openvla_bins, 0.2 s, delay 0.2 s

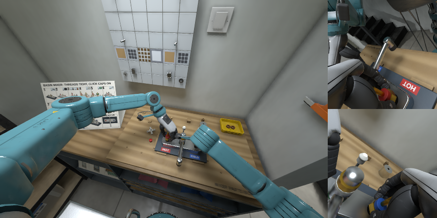R 168 172 550, 0 74 67, 51 -58 63, 20, tips 15 28 124, 25 63 125, 6 64 125. L 21 147 577, 0 74 67, -82 -38 42, 20, tips 17 -28 124, 25 -64 125, 5 -63 125. Base. Camera 578, 0 -74 -67

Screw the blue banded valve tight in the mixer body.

128 128 128 128 86 90 89 128 124 128 128 132 128 128 132 128 128 129 128 128 87 89 87 127 132 128 128 124 128 129 124 128 128 128 128
